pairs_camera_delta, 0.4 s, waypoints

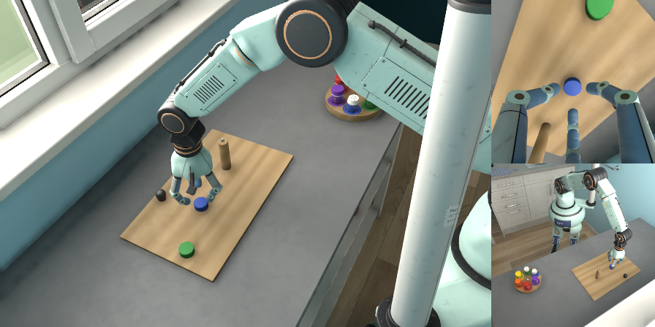R -113 70 1042, 6 69 72, -91 -27 32, 46, tips 0 -31 147, 27 15 147, -27 15 146. Base. Camera 854, -6 -69 -72

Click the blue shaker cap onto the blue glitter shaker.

position x=+2 y=+8 z=+9 thumb thumb_x=+0 thumb_y=+0 thumb_z=+0 index index_x=+0 index_y=+0 index_z=+0 middle middle_x=+0 middle_y=+0 middle_z=+0 | base forward=+0 left=+0 turn_left=+0.0
